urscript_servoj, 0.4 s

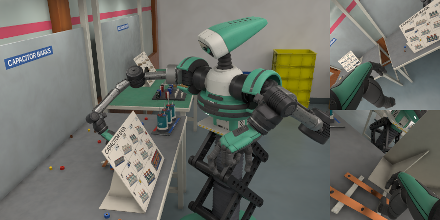R joints 96 55 -118 71 133 -83 -126, 446 -336 55, 1 0 -100, -63 77 0, 12, tips 17 28 106, 17 66 108, 6 43 75, -10 40 66, -22 39 60. L joints 73 69 -36 81 96 -89 -31, 519 418 345, 0 0 -100, -76 65 -1, 73, tips 15 -3 125, 24 -91 126, 6 -91 126, -10 -40 66, -21 -39 59. Torso joints 267. Base. Camera 1099 839 784, -60 -72 -36, -76 65 -3
servoj([1.6740, 0.9642, -2.0650, 1.2339, 2.3230, -1.4473, -2.2057]) # right
rq_move(223) # right
set_thumb([0.017, 0.028, 0.106]) # right
set_index([0.017, 0.066, 0.108]) # right
set_middle([0.006, 0.043, 0.075]) # right
set_ring([-0.010, 0.040, 0.066]) # right
set_little([-0.022, 0.039, 0.060]) # right
servoj([1.2772, 1.2079, -0.6362, 1.4063, 1.6842, -1.5472, -0.5433]) # left
rq_move(61) # left
set_thumb([0.015, -0.003, 0.125]) # left
set_index([0.024, -0.091, 0.126]) # left
set_middle([0.006, -0.091, 0.126]) # left
set_ring([-0.010, -0.040, 0.066]) # left
set_little([-0.021, -0.039, 0.059]) # left
set_torso([0.267])
set_base([0.000, 0.000, 0.0000])

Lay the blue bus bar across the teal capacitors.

servoj([1.6482, 0.9664, -2.0626, 1.2344, 2.3174, -1.4245, -2.2179]) # right
set_thumb([0.018, 0.028, 0.107]) # right
set_index([0.018, 0.066, 0.108]) # right
set_little([-0.021, 0.039, 0.059]) # right
servoj([1.2781, 1.2063, -0.6368, 1.4053, 1.6830, -1.5477, -0.5429]) # left
rq_move(62) # left
set_little([-0.022, -0.039, 0.058]) # left
set_base([0.000, 0.000, 0.0001])
